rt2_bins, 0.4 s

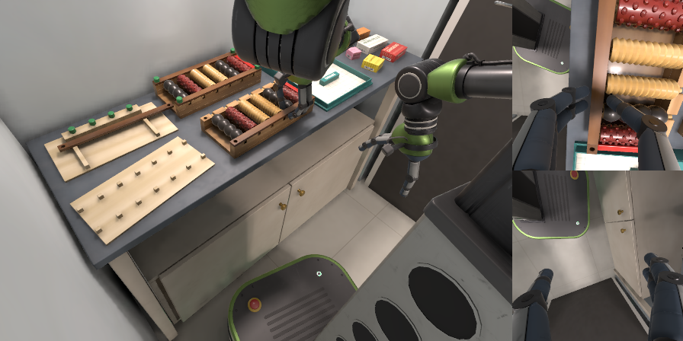R 176 -212 804, 21 3 -98, 97 10 21, 126, tips 0 -75 146, 12 74 147, -12 74 147. L 416 -62 857, -2 8 -100, 95 31 1, 25, tips 0 22 146, 12 -20 147, -12 -21 147. Base. Camera -121 314 1350, 57 -31 -76, -43 -90 5

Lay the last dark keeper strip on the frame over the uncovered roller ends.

0 128 128 128 128 128 128 0 128 128 128 128 128 128 128 128 128 134 141 151 128 128 128 200 128 129 128 128 126 128 128 128 128 128 128 128
